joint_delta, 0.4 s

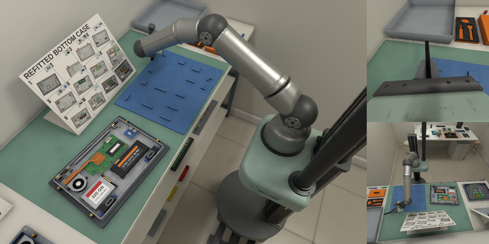R joints 5 57 1 72 -72 55 -63, 731 -221 66, 23 -78 -58, -96 -28 -1, 12. Torso joints 519. Base. Camera 133 640 891, 27 -51 -82, -88 -47 1

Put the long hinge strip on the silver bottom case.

R504496500490519525489488
